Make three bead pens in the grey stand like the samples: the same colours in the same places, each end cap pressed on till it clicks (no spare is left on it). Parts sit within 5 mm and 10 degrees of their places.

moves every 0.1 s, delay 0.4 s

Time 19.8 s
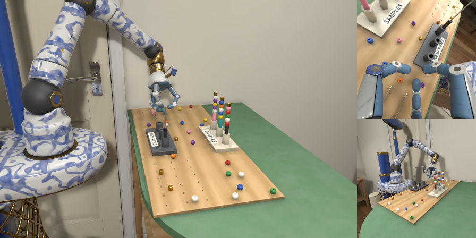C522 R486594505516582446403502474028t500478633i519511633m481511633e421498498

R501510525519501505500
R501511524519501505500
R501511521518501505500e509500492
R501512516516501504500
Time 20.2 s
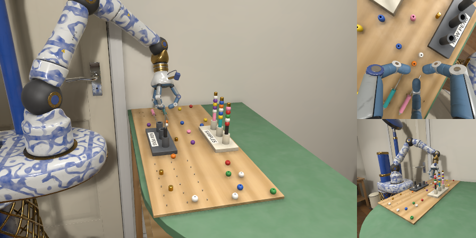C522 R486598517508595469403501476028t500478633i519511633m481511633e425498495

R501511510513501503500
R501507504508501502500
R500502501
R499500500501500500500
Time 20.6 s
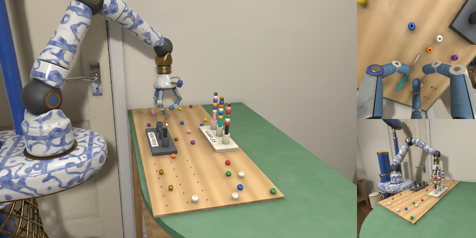C522 R487603527502600493402500478028t500478633i519511633m481511633e429498492

hold
R500500500
R500502500t500504500i497498500m502499500
R500509501500499500500t500506500i495497500m504498500
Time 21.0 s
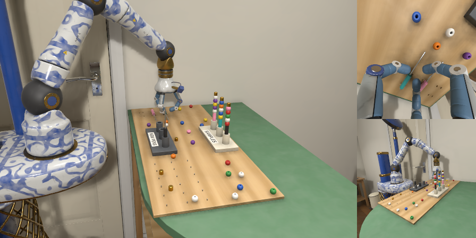C522 R487604528500600500402500479028t500478633i519511633m481511633e430498490

R499516502
R499516501500499500500t500504500i495497500m504498500
R500511500t500503500i495497500m504497500
R500505500t500504500i495497500m504497500
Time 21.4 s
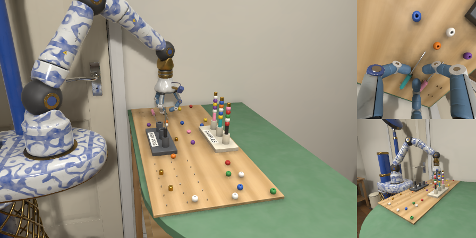C522 R487606529500600500402500478023t500481633i517510633m482510633e431498491

Rt500504500i495497500m504497500
R500500500t500504500i495497500m505498500
Rt500505500i495497500m505498500
Rt500499500i495497500m505498500
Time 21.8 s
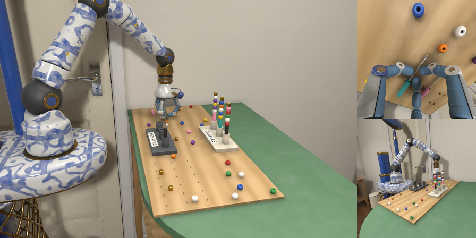C522 R486611529500600500403500477012t500486633i511507633m487507633e433500492

Ri496497499m505497500
Rm505497500
Rt500504498i497498497m502499497
Rt500507497i494497495m504498495
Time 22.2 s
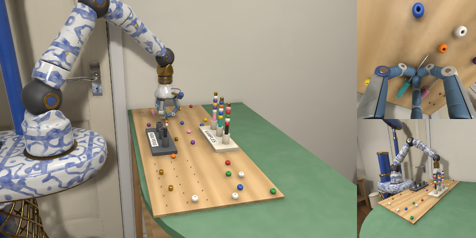C522 R487611529500600500403500477003t500489633i507505634m492505633e432500492

hold
Ri495497496m504498497
R500499500
R500494500
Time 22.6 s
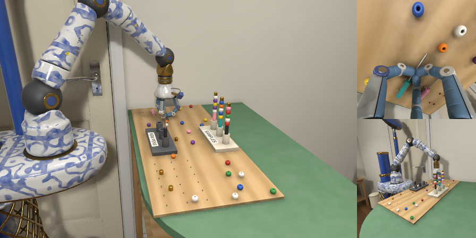C522 R486611529500600500403500477001t500489632i506504633m493504632e432500492

R500488499498500499500
R499482494493499497500t500503498
R498479489487498495500
R499478484484498494500
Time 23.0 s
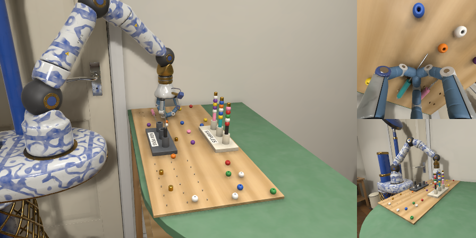C522 R487610529500600500403500477000t500491632i505504632m493504632e432499492

R499479481482498494500
R499481479482498494500e483499510
R499482478482498493500
R499482477482498493500
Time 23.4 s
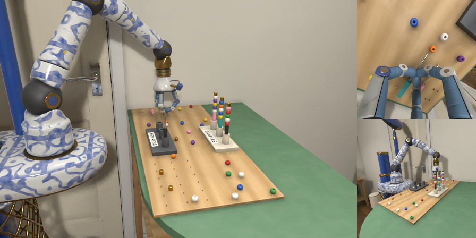C522 R486602524506599485403503475000t500491632i505504632m493504632e427497493

R499483477482498493500
R499484477482498493500
R499484477482498493500
R499485477482498494500
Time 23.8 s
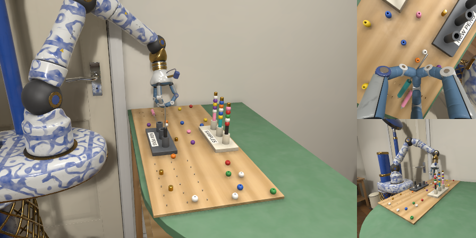C522 R486594515516591462404505471000t500491632i505504632m493504632e420496495

R499485476482498494500
R499486476482498493500
R498486476482498493500
R498486476482498494500
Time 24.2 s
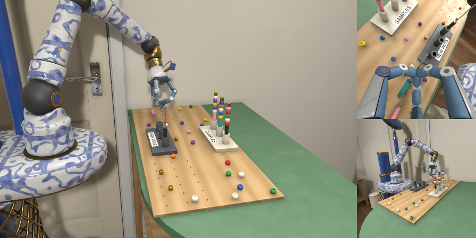C522 R486587504526577442406507467000t500491632i505504632m493504632e416496497

R499487476482498494500e491505510
R499487475482498493500e491506511
R499487475482498493500e492506510
R499488474482498493500
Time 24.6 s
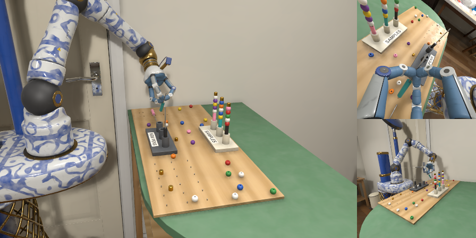C522 R486581493535557425408506462000t500491632i505504632m493504632e413497499

R499489475482498493500
R499489474483498493500
R499490475483498494500
R499494477485498495500
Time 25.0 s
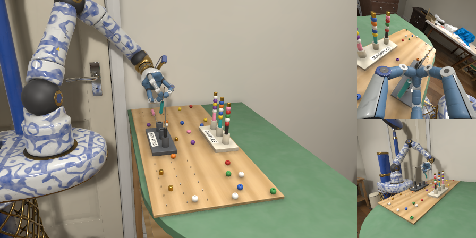C522 R486575482542533415410505458000t500491632i505504632m493504632e409499503

R499498482488498496500
R499500490493499497500
hold
hold
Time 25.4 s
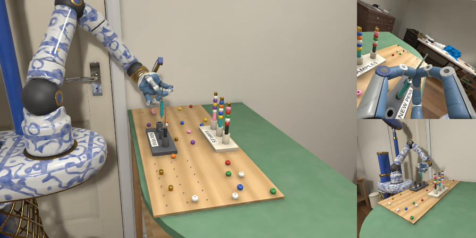C522 R486570473546510412411503454000t500491632i505504632m493504632e408502507

R501508499497500500500
R501516499494500500500e503522520
R501519500494500500500e504525522
R500518500496500500500
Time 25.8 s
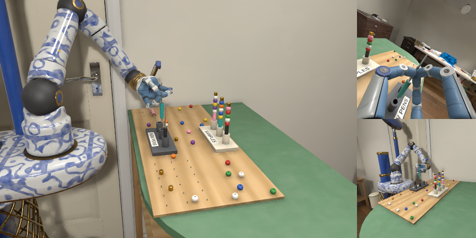C522 R486570469547501412412502453000t500491632i505504632m493504632e408505510

R500516499
R500514500
R500513500
R500514500
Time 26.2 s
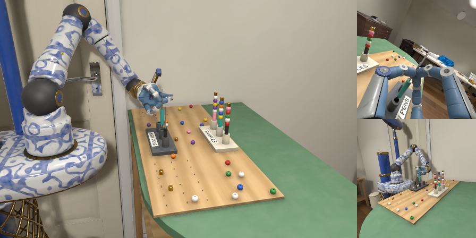C522 R486576469547495412412499453000t500491632i505504632m493504632e409512517

R500513500
R500510500
R500505500
hold
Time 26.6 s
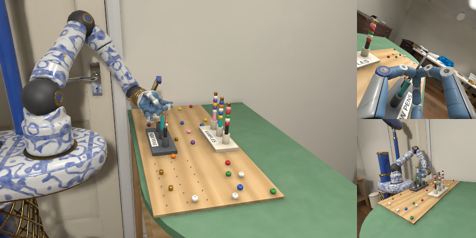C522 R486582469547494412412499453000t500491632i505504632m493504632e411518521

hold
R500501500t500502499i497498497m502498498
Rt500496500i504502499m496502500
R500501500t500489500i511506500m490505500
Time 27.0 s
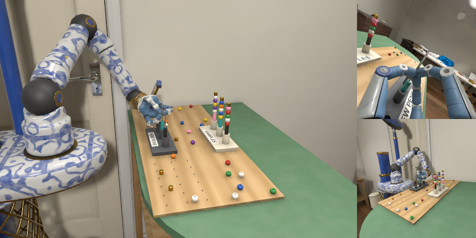C522 R486585469547494412412499453000t500491632i506504632m493504632e413521523

Rt500488501i512507500m488506501
R500500500t500491501i510506501
R499499501
R495498508
R491496517501500500500i501500500m499501500
R491496521507501502500
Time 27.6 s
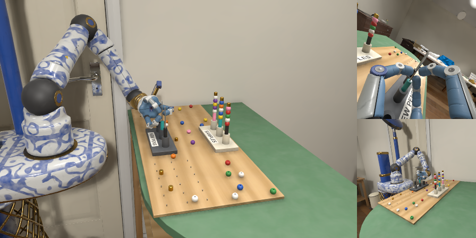C522 R486586469547494412412499453021t500480633i515509632m484509632e413521523

R493497522513502504500
R494501522516503505500
R495503523517503506500e498479483
R496505523518503507500e499481483
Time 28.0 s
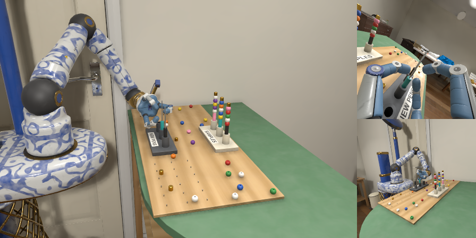C522 R484585472547495412412499453027t500478633i519511633m481511633e411520522

R497505522519502507500
R497506522519502506500
R497506522518503506500
R497506523518503507500
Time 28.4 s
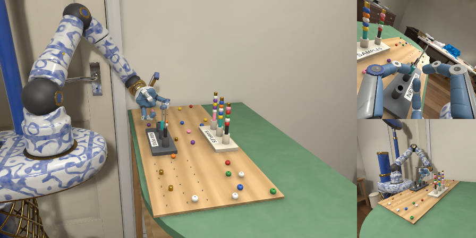C522 R481586483543520412410503457028t500478633i519511633m481511633e409509514

R498506522519503507500
R498506522519502506500
R497506522518502506500
R497507522518503507500
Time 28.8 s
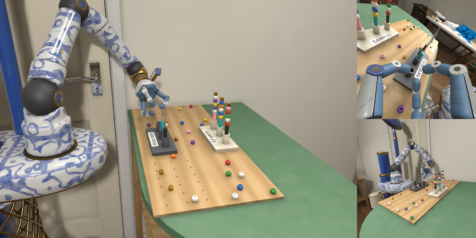C522 R479589492538543418408505460028t500478633i519511633m481511633e411504508

R497507521519503507500
R498507521519502507500
R497507521519502507500
R498508521519502507500
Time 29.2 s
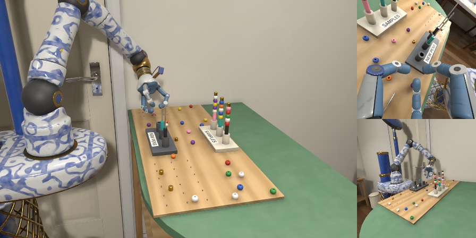C522 R478592502530566432407506465028t500478633i519511633m481511633e413499502

R498508520519502507500
R498508519519503507500e505495489
R498509518519503507500
R499510515518502507500
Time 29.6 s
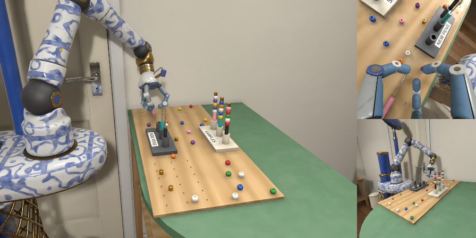C522 R476596512520585451405505470028t500478633i519511633m481511633e416496496

R499510512518502506500
R499510509517502506500
R499508505514501505500
R500505502508501503500
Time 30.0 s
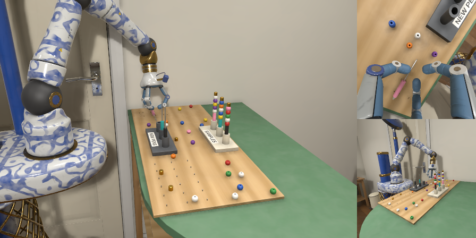C522 R475600521510596475403503475028t500478633i519511633m481511633e419494492

R500502500
R500500499501500500500
hold
hold
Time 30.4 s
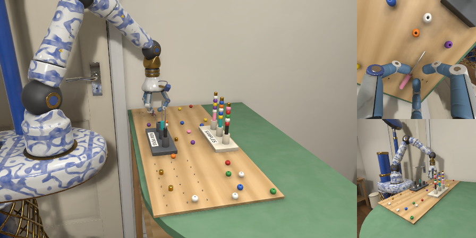C522 R475604526500600499403500478028t500478633i519511633m481511633e424493486

R499509501t500504500i497499500m503498500
R499517502t500506500i496498500m505497500
R499517502i496498500
R499511500500499500500t500504500i496497500m505497500
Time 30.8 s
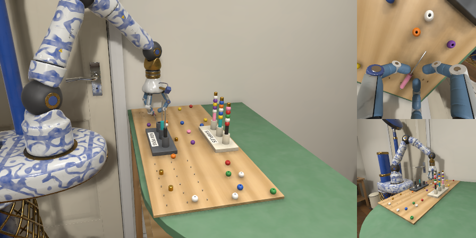C522 R475604526500600500402500478028t500478633i519511633m481511633e424492485

R500505499t500504500i496497500m505497500
Rt500504500i496497500m505497500
Rt500505500i495498500m505497500
Rt500505500i495498500m505497500
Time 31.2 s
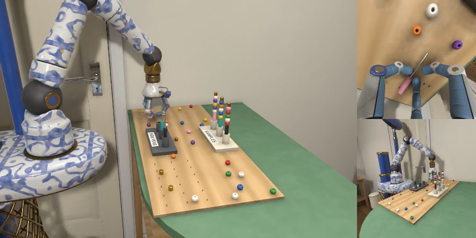C522 R474610526500600500402500478019t500483633i516509633m485509633e425494488

Rt500505500i495498500m505497500
R500500500t500500499i495497499m501500499
Ri495497500
Rt500503498i499498498m503498498
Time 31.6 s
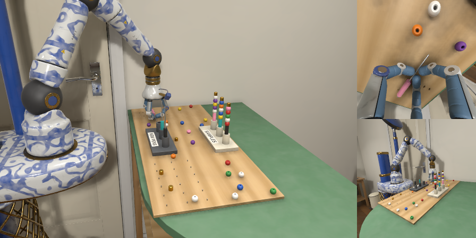C522 R474611526500600500403500477008t500488633i511506633m490506633e426495488

Rt500506497i497497496m506496496
Ri497497496
hold
R500499500
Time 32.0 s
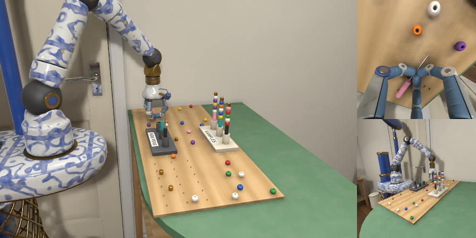C522 R474611526500600500403500477003t500489633i506505633m492505633e426495488

R500494500
R500488499498500499500
R500483495492499497500
R501482491487497494500
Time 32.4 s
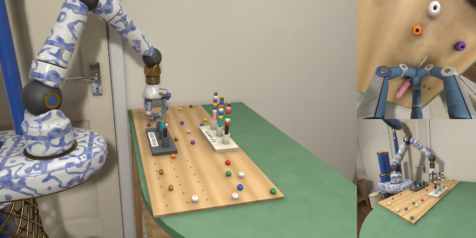C522 R474611526500600500403500477000t500491632i507505632m494504632e426494488

R502482488484496492500
R502482486483496492500
R503482485483496492500e485501510
R503483485483496492500
